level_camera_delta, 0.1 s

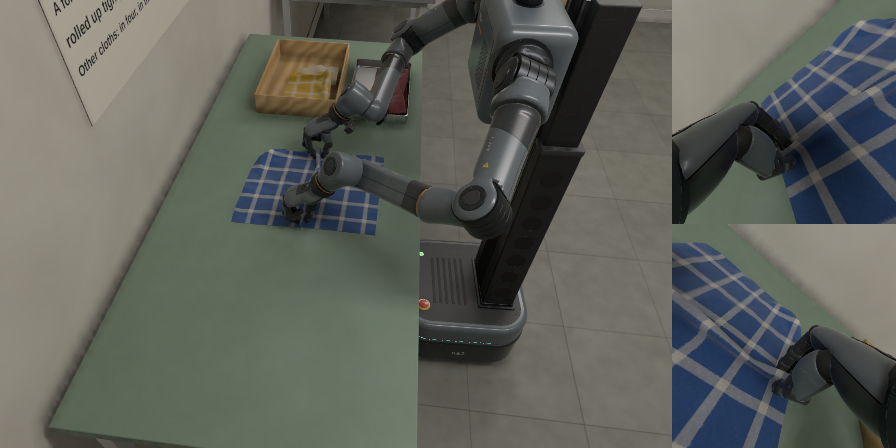R -48 946 1164, 0 100 0, -99 0 14, 8, tips 17 30 124, 24 53 125, 6 56 125, -13 40 67. L -86 946 904, -1 100 0, 99 1 -14, 6, tips 16 -32 124, 24 -55 124, 6 -53 125, -13 -40 67. Base. Camera 963, 1 73 68, 100 -1 0

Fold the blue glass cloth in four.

R497503501500500500492t500506500i499494499m500495500r500500500 L497503500500500500494t500494500i500504500m500505500r500500500 B500500500
